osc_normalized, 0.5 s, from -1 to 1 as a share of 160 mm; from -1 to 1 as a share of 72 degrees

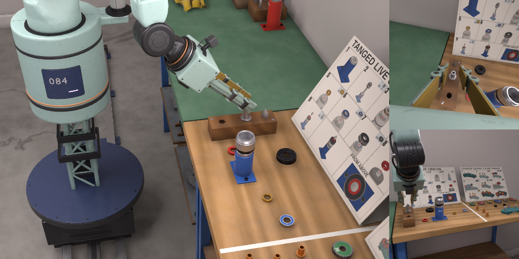R 509 511 113, -4 72 -69, 100 5 0, 35. Camera 1600 154 940, -76 15 -63, 19 98 0

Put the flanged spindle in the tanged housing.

[-0.001, 0.031, -0.086, 0.000, 0.000, 0.007, 0.60]
